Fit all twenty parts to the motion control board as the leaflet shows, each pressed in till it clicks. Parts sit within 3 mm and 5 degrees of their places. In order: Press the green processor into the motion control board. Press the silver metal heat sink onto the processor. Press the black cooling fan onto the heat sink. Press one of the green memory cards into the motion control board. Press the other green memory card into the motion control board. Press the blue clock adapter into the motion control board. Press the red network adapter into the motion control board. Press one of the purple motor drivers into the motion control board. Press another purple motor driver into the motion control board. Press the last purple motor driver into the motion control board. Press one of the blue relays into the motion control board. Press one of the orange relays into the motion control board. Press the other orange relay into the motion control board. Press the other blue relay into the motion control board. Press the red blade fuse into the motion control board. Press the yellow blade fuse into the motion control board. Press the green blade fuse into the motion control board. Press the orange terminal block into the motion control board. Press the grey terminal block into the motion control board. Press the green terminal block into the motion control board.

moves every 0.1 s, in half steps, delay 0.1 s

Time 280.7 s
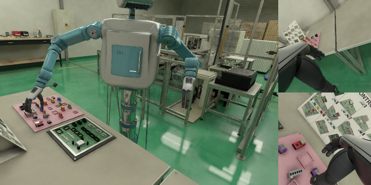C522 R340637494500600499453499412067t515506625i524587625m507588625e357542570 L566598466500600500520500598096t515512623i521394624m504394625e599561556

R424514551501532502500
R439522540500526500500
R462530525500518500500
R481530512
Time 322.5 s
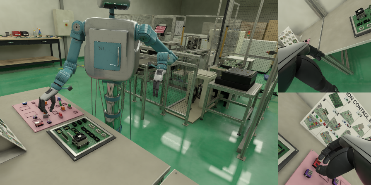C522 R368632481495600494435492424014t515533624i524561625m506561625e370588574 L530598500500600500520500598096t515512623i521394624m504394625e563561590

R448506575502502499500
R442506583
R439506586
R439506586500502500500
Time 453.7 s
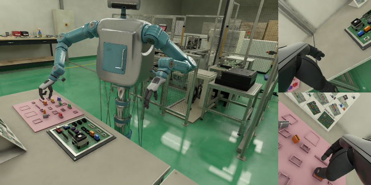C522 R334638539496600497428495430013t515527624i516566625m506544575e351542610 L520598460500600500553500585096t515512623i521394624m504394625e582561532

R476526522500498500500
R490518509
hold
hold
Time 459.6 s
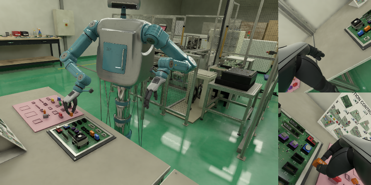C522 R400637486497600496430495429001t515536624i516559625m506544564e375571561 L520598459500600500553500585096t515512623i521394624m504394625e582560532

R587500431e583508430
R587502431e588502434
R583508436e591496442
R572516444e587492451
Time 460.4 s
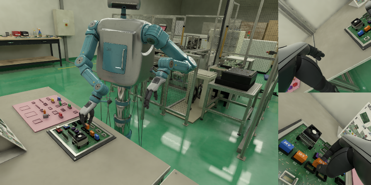C522 R431642462497600497430495429001t515536624i516559625m506544564e409571538 L520598459500600500553500585096t515512623i521394624m504394625e582561532

hold
R498500501498500501500
hold
hold
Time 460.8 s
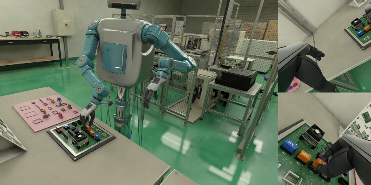C522 R432643461497600496430495429001t515536624i516559625m506544564e411571538 L520598459500600500553500585096t515512623i521394624m504394625e582561532

R500502500t502512496m500501499
R500506500
R500508500
R501508502
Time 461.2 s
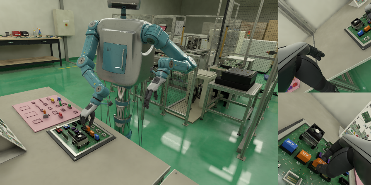C522 R431644462497600495430494429001t516536624i516559625m507545563e411571538 L520598459500600500553500585096t515512623i521394624m504394625e582561532

R501508502
R500510500
R500512500
R500512500
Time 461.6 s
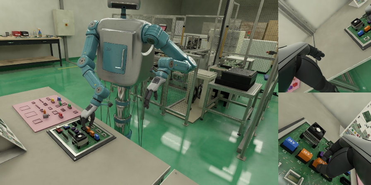C522 R432646462497600495430494429001t516536624i516558625m507545563e412571538 L520598460500600500553500585096t515512623i521394624m504394625e582561532

R498510501
hold
hold
R497510503t503520492i503481492m500499501
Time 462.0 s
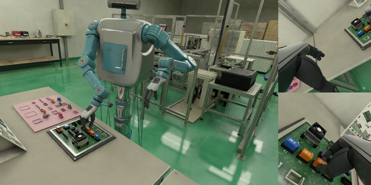C522 R432646461497600495430494429001t516536624i516558625m507545563e413571538 L520598460500600500553500585096t515512623i521394624m504394625e582561532

R497514503t504531486i505471485
R497522503t504532485i506469484
R497528505
R496532508t504531484m500501499
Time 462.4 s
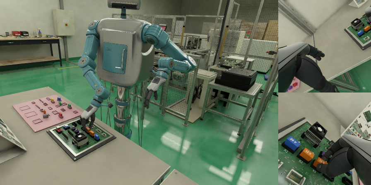C522 R432647461497600495430494429000t516537623i516558625m507544564e414571538 L520598460500600500553500585096t515512623i521394624m504394625e582561532

R497530505i506469483
R497532505
hold
R495530506
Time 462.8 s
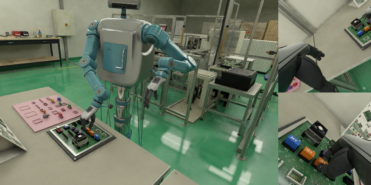C522 R432648462496600494430493429000t515538623i516558624m507545563e415571538 L520598460500600500553500585096t515512623i521394624m504394625e582561532

hold
R495528506t503524490i504476489
R495516506t501508497i501491497
R495506506t500499500i499500500
R497504503i499501500
R497502503t500498500i500501500
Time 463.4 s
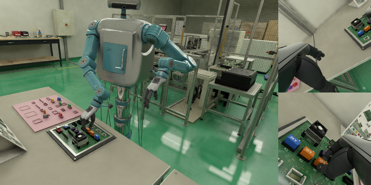C522 R432648462497600495430494429001t515536623i516560625m507545563e414572539 L520598460500600500553500585096t515512623i521394624m504394625e582561532

R499482503i500501500
R499462503
R500444500e465488494
R499436498t500498500m500500502
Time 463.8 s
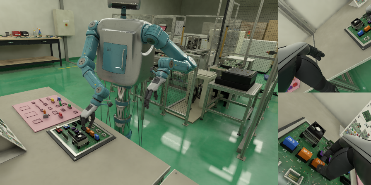C522 R431644462497600495430494429004t515535623i516562625m507545563e411572539 L520598459500600500553500585096t515512623i521394624m504394625e582561532

R500444500t500497501i500501500m500498504
R500462500t500496501m500499508
R500482500t500497501i500501500m500499504
Rt500498501m500500502
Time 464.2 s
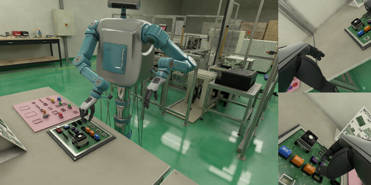C522 R431633462497600495430494429006t515532623i516563625m507544567e405570538 L520598460500600500553500585096t515512623i521394624m504394625e582560532

Rm500500502
Ri499501500
R500498500
Rm500500502e491482484
R500500500e482466470
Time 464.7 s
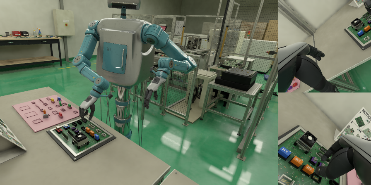C522 R431632462497600495430494429009t515530624i515564625m507544571e405570538 L520598460500600500553500585096t515512623i521394624m504394625e582560532

Rm499500502e483458466
Rm499500502e489456466
Re493452464
R500500500e498452467
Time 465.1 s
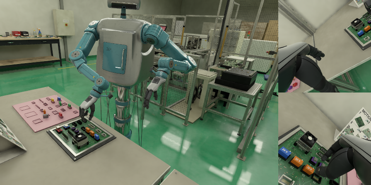C522 R431632462497600495430494429009t515530624i515564625m506543573e401561531 L520598459500600500553500585096t515512623i521394624m504394625e582560532

R502500499502500499500m500500501e502452468
R499500498e504460474
Re502478487
R500498500
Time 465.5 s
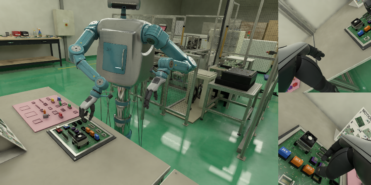C522 R431633462496600495430494429009t515530624i515564625m506543574e402552525 L520598459500600500553500585096t515512623i521394624m504394625e582561532

hold
hold
R497500503t500499500i500501500
R485502517t500497500i500502500e476508512
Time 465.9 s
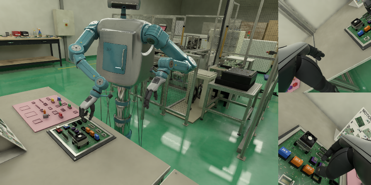C522 R431632462497600496430495429009t515530624i515564625m506543574e402551524 L520598460500600500553500585096t515512623i521394624m504394625e582561532

R472502536e453518525
R453504557e430526543
R438504570e418518551
R432506578e414506552
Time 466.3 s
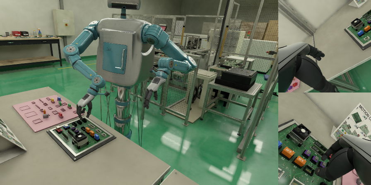C522 R424633471497600496430495429013t515527624i515566625m506543574e392554530 L520598459500600500553500585096t515512623i521394624m504394625e582561532

R431506580e418496551
R432504582e423490556
R432504582e429488560
R432506582e432486563
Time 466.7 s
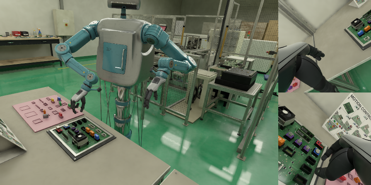C522 R409633489497600495430494429013t515527624i515566625m506543574e375554541 L520598459500600500553500585096t515512623i521394624m504394625e582561532

R432506582e437484566
R431504580e440480569
R429504581e446478574
R430506583502498499500e449476579
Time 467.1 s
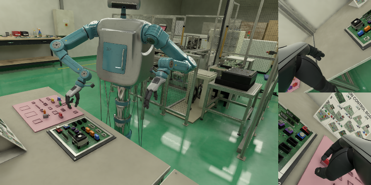C522 R394634506497600495430495429013t515527624i515566625m506543574e361550555 L520598459500600500553500585096t515512623i521394624m504394625e582560532

R432506582e456482594
R432506582e464486604
R432504582e472484610
R432504582e480478609
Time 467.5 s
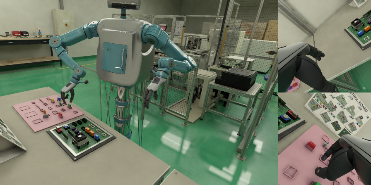C522 R379636524497600496430495428013t515527624i515566625m506543574e351546575 L520598459500600500553500585096t515512623i521394624m504394625e582561532

R431504580e486470603
R431506580e495468602
R429506581
R430506583501500502500
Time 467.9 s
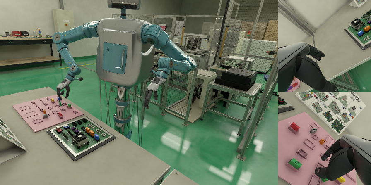C522 R365637541497600496430495428013t515527624i515566625m506543574e348540598 L520598459500600500553500585096t515512623i521394624m504394625e582561532

R433506580
R439512574
R448518561
R465524542
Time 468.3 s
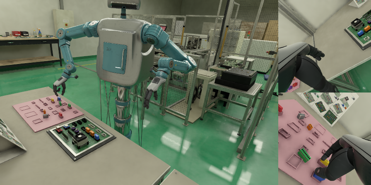C522 R351639558496600497431495428013t515527624i515566625m506543574e349533613 L520598460500600500553500585096t515512623i521394624m504394625e582561532

R478524524
R490516509
hold
hold
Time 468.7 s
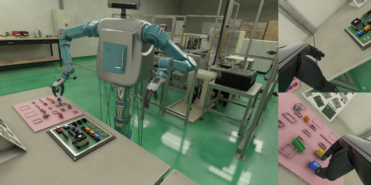C522 R347643562496600496431495428013t515527624i515566625m506543574e350533615 L520598459500600500553500585096t515512623i521394624m504394625e582561532

hold
R502512499
R502524499499502498500
R500526500
R500520500500502500500
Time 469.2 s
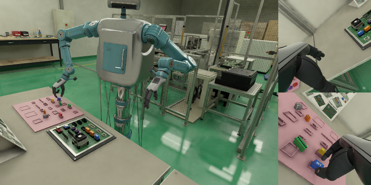C522 R347645562497600496430495429013t515527624i515566625m506543574e350535614 L520598460500600500553500585096t515512623i521394624m504394625e582561532

hold
R499502498
hold
Rt500506500i500496500
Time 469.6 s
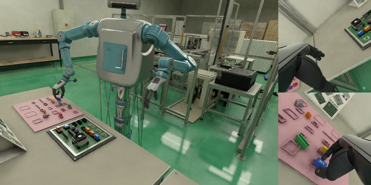C522 R347648562497600496429495429013t515527624i515566625m506543574e350537612 L520598460500600500553500585096t515512623i521394624m504394625e582561532

hold
Ri500496500
Rt500505500i500496500
Rt500504500i500496500
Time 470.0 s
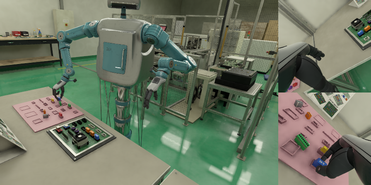C522 R347648562497600496429495429005t515533624i515562625m506543574e350537612 L520598460500600500553500585096t515512623i521394624m504394625e582561532

Rt500504500i500495500
Rt500502499i500498499
Rt501507498i501494498m500500498
Rt501512496i502490496m500500497
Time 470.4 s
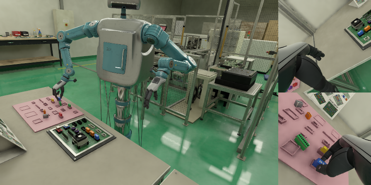C522 R347648562497600496430495429002t515535625i516560625m506543574e350537612 L520598459500600500553500585096t515512623i521394624m504394625e582561532

Rt501513496i502488496m500500497
Rt501513496i502488496m500500497
Rm500500497
Rm500500497
Rm500500497
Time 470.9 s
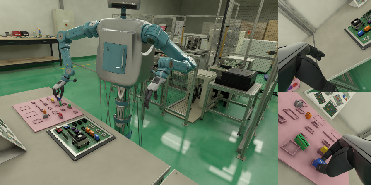C522 R347648562497600496429495429000t515536624i516559625m506544569e350537612 L520598459500600500553500585096t515512623i521394624m504394625e582561532

hold
R500496500m500500497
R500490500
R503478495m500500497
R511466488
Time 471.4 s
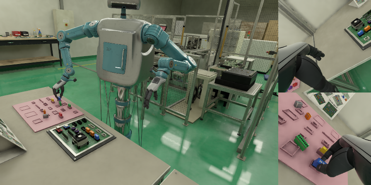C522 R347646562497600496430495429000t515536624i516559625m506544566e350537613 L520598459500600500553500585096t515512623i521394624m504394625e582561532

R526462469m500501498e494484495
R547468443
R562478424
R570490417
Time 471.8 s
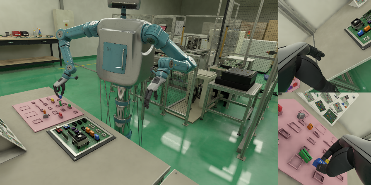C522 R354639553497600496429495429001t515536624i516559625m506545564e349534612 L520598460500600500553500585096t515512623i521394624m504394625e582560532

R571496413e496542420
R572500415e501544411
R571500413e510544411
R572500415e518544410
